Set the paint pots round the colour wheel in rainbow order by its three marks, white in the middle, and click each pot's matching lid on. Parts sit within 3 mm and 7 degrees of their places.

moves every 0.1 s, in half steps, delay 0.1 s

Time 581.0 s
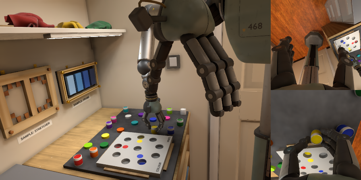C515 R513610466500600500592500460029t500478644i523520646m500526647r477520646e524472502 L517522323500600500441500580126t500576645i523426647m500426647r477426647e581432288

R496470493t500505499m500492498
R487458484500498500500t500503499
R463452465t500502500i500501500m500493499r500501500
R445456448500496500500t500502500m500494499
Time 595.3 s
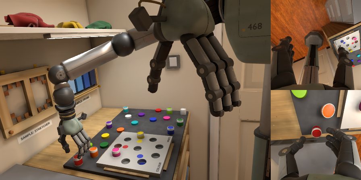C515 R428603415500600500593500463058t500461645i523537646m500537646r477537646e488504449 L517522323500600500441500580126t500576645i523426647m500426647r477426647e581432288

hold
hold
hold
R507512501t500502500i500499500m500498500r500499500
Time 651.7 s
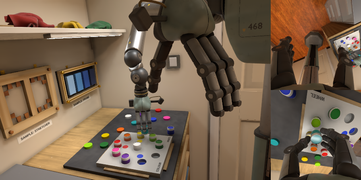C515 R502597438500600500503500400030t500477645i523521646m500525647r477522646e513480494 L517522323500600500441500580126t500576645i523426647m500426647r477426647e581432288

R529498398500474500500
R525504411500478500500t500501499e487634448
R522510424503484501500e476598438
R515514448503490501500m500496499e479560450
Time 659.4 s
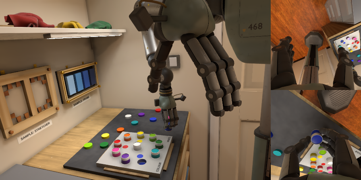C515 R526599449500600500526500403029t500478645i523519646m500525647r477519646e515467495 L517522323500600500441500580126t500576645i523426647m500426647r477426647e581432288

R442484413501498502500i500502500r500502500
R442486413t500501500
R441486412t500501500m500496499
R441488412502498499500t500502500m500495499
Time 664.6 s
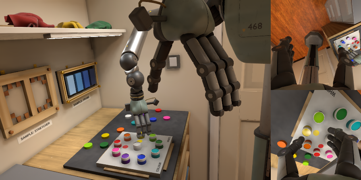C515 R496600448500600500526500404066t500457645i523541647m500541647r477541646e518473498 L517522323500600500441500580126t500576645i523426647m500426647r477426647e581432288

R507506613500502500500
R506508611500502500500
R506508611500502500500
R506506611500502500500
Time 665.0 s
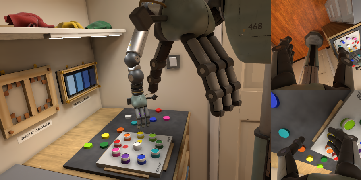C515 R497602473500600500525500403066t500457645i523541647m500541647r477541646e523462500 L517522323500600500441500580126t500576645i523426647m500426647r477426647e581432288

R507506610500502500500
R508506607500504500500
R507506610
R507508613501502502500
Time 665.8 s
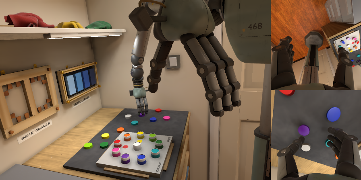C515 R499606521500600500522500402066t500457645i523541647m500541647r477541646e523464500 L517522323500600500441500580126t500576645i523426647m500426647r477426647e581432288

R504512532
R502506512
hold
hold
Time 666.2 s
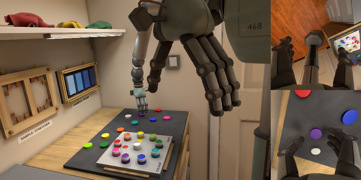C515 R499608527500600500521500402066t500457645i523541647m500541647r477541646e523467500 L517522323500600500441500580126t500576645i523426647m500426647r477426647e581432288

hold
hold
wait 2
R502500499
hold
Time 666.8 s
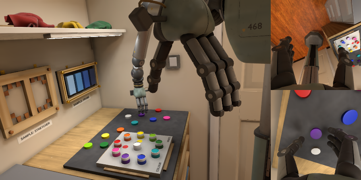C515 R499608527500600500521500402066t500457645i523541647m500541647r477541646e523467500 L517522323500600500441500580126t500576645i523426647m500426647r477426647e581432288

hold
hold
R502514499t500504500i500496500m500496500r500496500
R502528499t500505500i500495500m500495500r500495500
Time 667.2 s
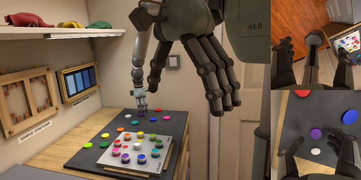C515 R499610527500600500521500402065t500458645i523541647m500541647r477541646e522468500 L517522323500600500441500580126t500576645i523426647m500426647r477426647e581432288

R502528499m500495500r500495500
R503524501t500504500i500498500m500498500r500498500
R504516500t500501500i500499500m500499500
R504510498t500503500i500498500m500498500r500498500
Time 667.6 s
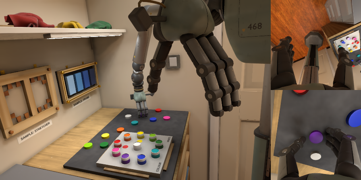C515 R499615527500600500521500402057t500462645i523537647m500537647r477537646e521473500 L517522323500600500441500580126t500576645i523426647m500426647r477426647e581432288

Rt500501500i500499500m500499500r500499500
hold
Rm500499500
Ri500499500
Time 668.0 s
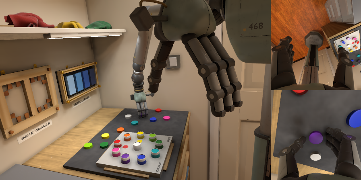C515 R499615527500600500521500402056t500462645i523537647m500537646r477537646e521474500 L517522323500600500440500580126t500576645i523426647m500426647r477426647e581432288

Rt500502500i500498500m500498500r500498500
Rt500505500i500495500m500495500r500495500
Rt500509500i500491500m500491500r500491500
Rt500507500i500493500m500493500r500493500
Rt500506499i500498500m500498500r500498500
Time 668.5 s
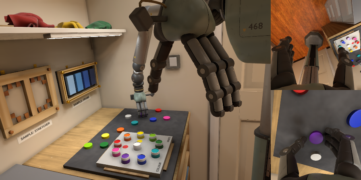C515 R499615527500600500521500402047t500466645i523531647m500531646r477531646e521474500 L517522323500600500441500580126t500576645i523426647m500426647r477426647e581432288

Rt500511497i500495499m500495499r500496499
Rt500515497i500493499m500493499r500494499
Rr500494499
Rt500509498i500493499m500493499r500494499
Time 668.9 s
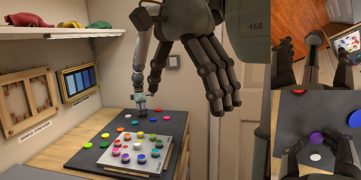C515 R499616527500600500521500402036t500476643i523526646m500530646r477526645e521474500 L517522323500600500441500580126t500576645i523426647m500426647r477426647e581432288

Rt500508498i500495499m500490499r500495500
Rm500491499r500496500
Rt500505499i500499500r500498500
Rm500491500
Rt500504500m500492500
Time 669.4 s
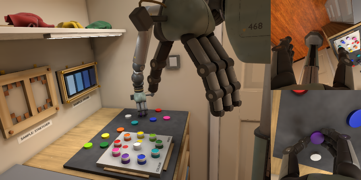C515 R499616527500600500521500402036t500476643i523522645m500530646r477521645e521474500 L517522323500600500441500580126t500576645i523426647m500426647r477426647e581432288

R504502498t500503500i500500501r500501501
R504496498t500501500i500502501m500494500r500502501
R503488496t500500501r500503501
R500472487t500498501i500503501m500496500r500504501
R497460470
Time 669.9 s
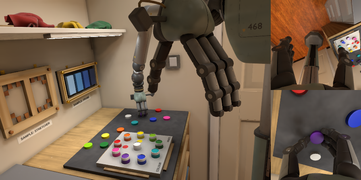C515 R499614527500600500521500402037t500474645i523523646m500529647r477524646e521470500 L516522323500600500441500580126t500576645i523426647m500426647r477426647e581432288

R494462439
R489466413
R486474398500502500500e510478501
R485482392t500502499e508490502
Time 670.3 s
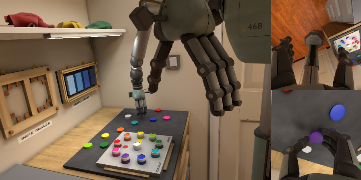C515 R496606512500600500521500402038t500472645i523525647m500528647r477526647e524462500 L517522323500600500441500580126t500576645i523426647m500426647r477426647e581432288

R485486392500502500500
R486486394
R485486392500502500500t500503499r500499499
R485486392m500497499
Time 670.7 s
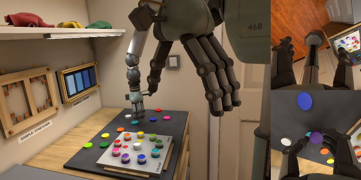C515 R492603488500600500519500402038t500473645i523525647m500528647r477526647e523463500 L517522323500600500441500580126t500576645i523426647m500426647r477426647e581432288

R486486394500502500500t500504499i500499500
R486488394500504500500t500504499m500496499r500499500
R485488392t500505499
R485486392500502500500i500499499m500495499r500499500
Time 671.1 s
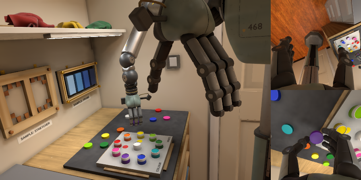C515 R488601465500600501517501401037t500474645i523524647m500529647r477525646e519471499 L517522323500600500440500580126t500576645i523426647m500426647r477426647e581432288

R486486394500502500500t500504499
R486486391
R486486391500502500500t500503499
R486486394500504500500
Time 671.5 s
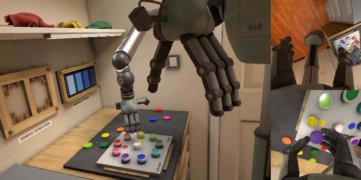C515 R485598440500600500516500401037t500474644i523523646m500529647r477524646e512485493 L517522323500600500441500580126t500576645i523426647m500426647r477426647e581432288

R486486394
R486488394500502500500e455572434
R487494405e457558430
R490502419e461540432
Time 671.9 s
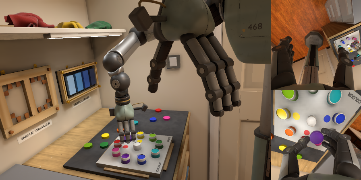C515 R481596417500600500514500401037t500474644i523523646m500529647r477524646e502500480 L517522323500600500441500580126t500576645i523426647m500426647r477426647e581432288

R494510444e471522450
R498512471e485512472
R501508490e493504488
Re498502496
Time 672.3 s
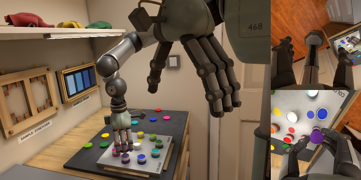C515 R479598407500600500514500401037t500474644i523523646m500529647r477524646e498503473 L517522323500600500440500580126t500576645i523426647m500426647r477426647e581432288

hold
hold
hold
R503516505487502498500
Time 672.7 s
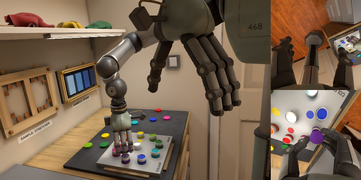C515 R479598407500600500514500401037t500474644i523523646m500529647r477524646e498503473 L517522323500600500441500580126t500576645i523426647m500426647r477426647e581432288

R503530514475502495500
R502526517473500496500
R501518511476500497500
R502510499486500499500
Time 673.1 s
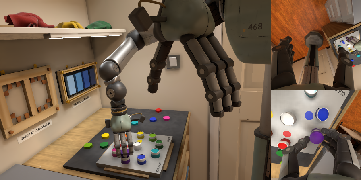C515 R479604409503599484513484402037t500474644i523523646m500529647r477524646e504500482 L517522323500600500440500580126t500576645i523426647m500426647r477426647e581432288

R502504487497500499500
R504504486510500501500
R504504491521500505500
R504506498525500505500
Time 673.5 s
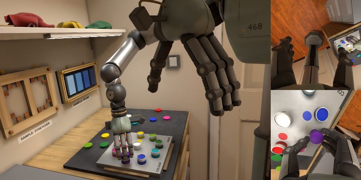C515 R479606407503599486513486402037t500474644i523523646m500529647r477524646e502503478 L517522323500600500441500580126t500576645i523426647m500426647r477426647e581432288

R503506501525500505500
R503502501516500505500
hold
Rt500504499m500494499r500499500
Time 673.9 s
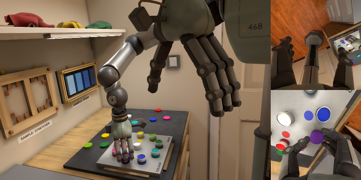C515 R479607407500600500513500401037t500474644i523523646m500529647r477524646e499507472 L517522323500600500441500580126t500576645i523426647m500426647r477426647e581432288

hold
Rt500503499m500496499
R503498501t500501500m500499500r500501500
Rt500499500m500501500
Ri500501500r500502500
Rt500498500i500502500m500501500r500502500
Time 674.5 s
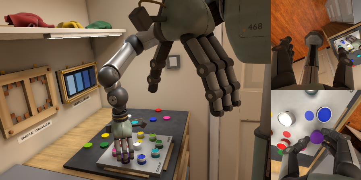C515 R479607407500600500513500401039t500473644i523524646m500530647r477525646e499507472 L517522323500600500441500580126t500576645i523426647m500426647r477426647e581432288

R502496499r500502500
Rt500497500i500504500m500503500r500504500
R502492499t500493500i500508500m500506499r500507500
R503486501t500489501i500511501m500509500r500510501
R493472508t500487501i500513501m500510500r500512501
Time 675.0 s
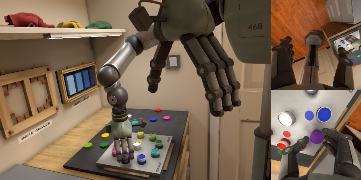C515 R479606407500600500513500401047t500469644i523529646m500534647r477530646e499506473 L517522323500600500441500580126t500576645i523426647m500426647r477426647e581432288

R480464518r500510500
R457470537500494500500t500493500i500506500m500503500r500506500
R433484557500486500500
R421498568500478500500
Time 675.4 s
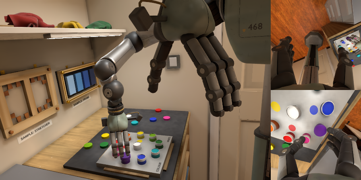C515 R471600414500600500516500401066t500458645i523540647m500542647r477541647e500501476 L517522323500600500441500580126t500576645i523426647m500426647r477426647e581432288

R419508569500472500500
R420512566500470500500
R420512566500470500500
R420514566501470502500
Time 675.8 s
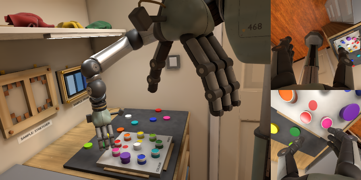C515 R453602429501600500536499407067t500457645i523541647m500542647r477541647e500500476 L517522323500600500441500580126t500576645i523426647m500426647r477426647e581432288

R420514566501470502500
R427514562501474502500
R441516550499482503500
R458516536
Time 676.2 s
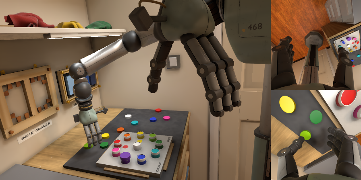C515 R436606443501600500554499416067t500457645i523541647m500542647r477541647e496503469 L517522323500600500441500580126t500576645i523426647m500426647r477426647e581432288

R479514520501498502500
R495506507
hold
hold
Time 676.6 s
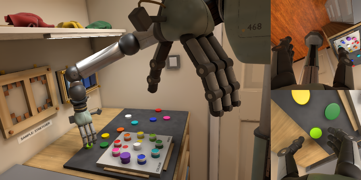C515 R431609447500600500556499417067t500457645i523541647m500542647r477541647e495505466 L517522323500600500441500580126t500576645i523426647m500426647r477426647e582432288

hold
hold
R505512502t500502500i500498500m500498500r500498500
R508526502t500505500i500495500m500495500r500495500
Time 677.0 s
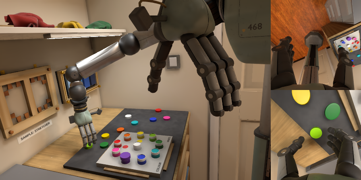C515 R431609447500600500556500417067t500457645i523541647m500542647r477541647e495505466 L517522323500600500441500580126t500576645i523426647m500426647r477426647e581432288

R507528501t500509500i500491500m500492500r500491500
R506522499t500511500i500489500m500490500r500489500
R506514499t500512500i500488500m500489500r500488500
R504508500t500502500i500499500m500499500r500499500
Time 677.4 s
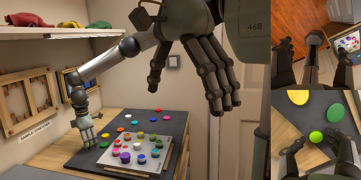C515 R432615447500600500556500417050t500465645i523532647m500533647r477532647e495508464 L517522323500600500441500580126t500576645i523426647m500426647r477426647e581432288

Rt500507498i500497499m500496499r500497499
Rt500512497i500495499m500493499r500494499
Rt500515496i500492498m500492498r500492498
Ri500493499m500492499
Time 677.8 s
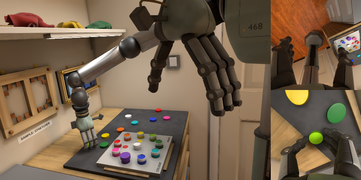C515 R432616447500600500556500417038t500474644i523526646m500529646r477526646e495508463 L517522323500600500441500580126t500576645i523426647m500426647r477426647e581432288

Rt500509498i500495499m500490498r500495499
Rt500507499i500497500m500491499
R504494500t500506499
R504486500t500504500i500500501r500500501
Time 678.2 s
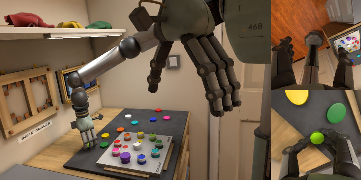C515 R432616447500600499556499417036t500476643i523520645m500530646r477520645e495508464 L517522323500600500441500580126t500576645i523426647m500426647r477426647e581432288

R513474500t500503500m500492499r500501501
R524466498501498502500t500501500i500502501m500493499r500502501
R546462498500492500500t500501500e517466548
R569462497500484500500t500501500i500502500m500495499r500502500
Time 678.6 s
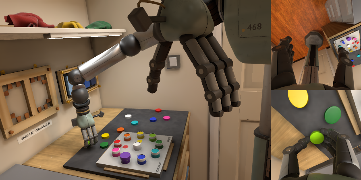C515 R435611447500600500557500418037t500475644i523521646m500529647r477521646e498503472 L516522323500600500441500580126t500576645i523426647m500426647r477426647e582432288

R584468495500474500500t500501500i500502500
R592474493500466500500t500500499m500496500r500502501
R594478492499462498500t500500499
R592482493499462498500
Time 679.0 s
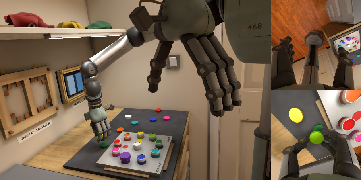C515 R453604446499600501573501432038t500473645i523523646m500529647r477523646e505493485 L517522323500600500441500580126t500576645i523426647m500426647r477426647e581432288

R595482494499462498500t500502500m500496499
R593482495499464498500t500504499m500496499r500499499
R592482493500464500500t500505499i500499500r500498499
R592482493500464500500m500496499
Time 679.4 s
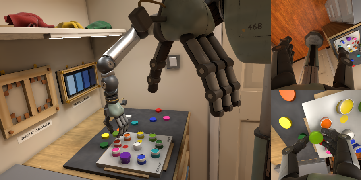C515 R473601445500600500589500455037t500473644i523523646m500528647r477523646e512485493 L517522323500600500441500580126t500576645i523426647m500426647r477426647e581432288

R593482495499464498500
R593484495499462498500t500503500m500495499
R590484494500464500500
R590486494498464501500i500501500r500501500
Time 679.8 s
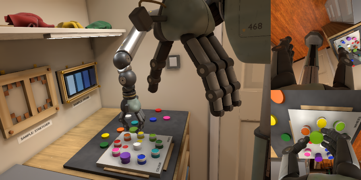C515 R493597443500600500598500483037t500473644i523522646m500528647r477522646e517478497 L517522323500600500441500580126t500576645i523426647m500426647r477426647e581432288

R579494495499472498500t500502499m500496499
R566500496499480498500
R538508495500490500500t500501500
R518512499t500502500
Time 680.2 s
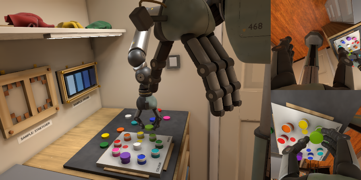C515 R508597443500600500600500502037t500473644i523523646m500528647r477523646e518476498 L517522323500600500441500580126t500576645i523426647m500426647r477426647e581432288

R509508500t500503499
Rt500504499r500499500
hold
hold
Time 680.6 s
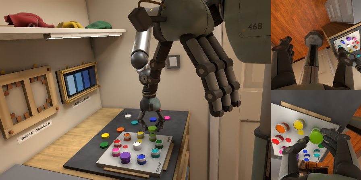C515 R509598442500600500600500502037t500473644i523523646m500528647r477523646e518476498 L516522323500600500441500580126t500576645i523426647m500426647r477426647e581432288

R495514498499500485500
R488530500500498470500
R487528498502500470500
R495520498501500477500r500501500
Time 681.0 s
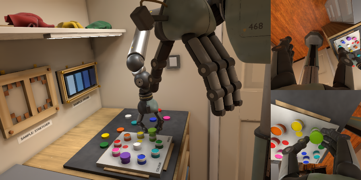C515 R508603442514599500599486503037t500473644i523523646m500528647r477522646e514483495 L517522323500600500440500580126t500576645i523426647m500426647r477426647e581432288

R504510500500500487500
R514502501502500499500t500502499
R516502500500500513500
R512504500500500525500
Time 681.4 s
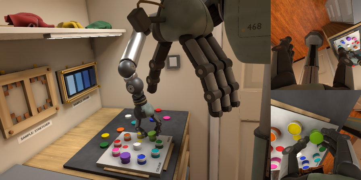C515 R509605442521598501598479502037t500473644i523523646m500528647r477523646e513485494 L517522323500600500441500580126t500576645i523426647m500426647r477426647e581432288

R507506501500500530500t500504499i500499500m500495499r500499500
R504506498499500528500t500505499
R502504499498500517500t500506499i500498500r500498500
Rm500494499
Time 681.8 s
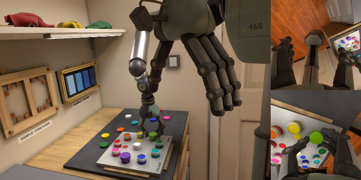C515 R509607442501600500600499502037t500473644i523523646m500528647r477523646e515482496 L517522323500600500441500580126t500576645i523426647m500426647r477426647e581432288

Rt500504499m500495499
R502498499t500502500i500501500r500501500
Ri500501500m500496500r500501500
Rt500501500m500499500
R502496499t500500499m500501500
hold
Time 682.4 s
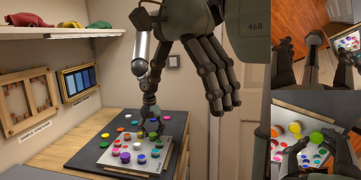C515 R509607442500600500600500502038t500474644i523522646m500529647r477522646e515482496 L517522323500600500441500580126t500576645i523426647m500426647r477426647e581432288

Rt500499500i500501500r500501500
Rt500498500i500502500m500501500r500502500
R504498500t500496500i500504500m500503500r500504500
R504492500t500493500i500509500m500506499r500509500
